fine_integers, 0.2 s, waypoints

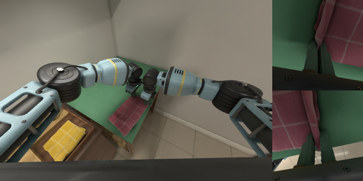R 522 -77 13, -4 3 -100, 83 -55 -5, 11. L 580 9 13, -4 3 -100, -83 56 5, 3. Base. Camera 188 -2 517, 66 -1 -75, -2 -100 0
52176,-7748,1335,-27268,-14673,414,1106,58002,910,1330,14692,-27530,-706,300,0,0,0

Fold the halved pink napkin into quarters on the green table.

51918,-7646,934,-27203,-14660,553,541,57797,1111,1013,14677,-27499,-806,436,-6,-19,3
